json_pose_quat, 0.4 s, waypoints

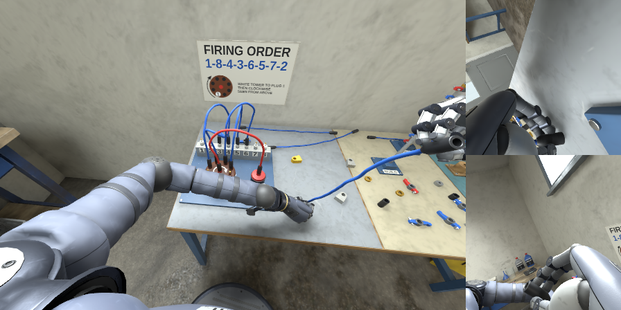R 351 -200 479, -59 77 -26, 65 64 42, 11, tips 15 33 124, 24 59 125, 6 59 125, -10 43 56, -22 42 51. L 492 -156 27, 78 -44 -46, 60 73 33, 10, tips 14 -31 124, 24 -55 126, 6 -56 125, -10 -40 62, -21 -39 56. Base. Camera 127 19 638, 65 16 -74, 24 -97 0
{"right": {"position": [0.351, -0.200, 0.479], "rotation": [0.471, -0.186, -0.773, -0.383], "gripper": 0.011, "thumb": [0.015, 0.033, 0.124], "index": [0.024, 0.059, 0.125], "middle": [0.006, 0.059, 0.125], "ring": [-0.010, 0.043, 0.056], "little": [-0.022, 0.042, 0.051]}, "left": {"position": [0.492, -0.156, 0.027], "rotation": [0.520, 0.369, 0.770, -0.034], "gripper": 0.010, "thumb": [0.014, -0.031, 0.124], "index": [0.024, -0.055, 0.126], "middle": [0.006, -0.056, 0.125], "ring": [-0.010, -0.040, 0.062], "little": [-0.021, -0.039, 0.056]}, "base": [0.000, 0.000, 0.000]}

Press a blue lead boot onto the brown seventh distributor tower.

{"right": {"position": [0.351, -0.195, 0.475], "rotation": [0.463, -0.179, -0.782, -0.377], "gripper": 0.000, "thumb": [0.017, 0.055, 0.116], "index": [0.022, 0.047, 0.120], "middle": [0.005, 0.050, 0.120], "ring": [-0.010, 0.044, 0.056], "little": [-0.021, 0.042, 0.051]}, "left": {"position": [0.492, -0.155, 0.034], "gripper": 0.000, "thumb": [0.017, -0.049, 0.119], "index": [0.021, -0.044, 0.122], "middle": [0.005, -0.049, 0.121], "ring": [-0.010, -0.041, 0.058], "little": [-0.021, -0.040, 0.053]}}
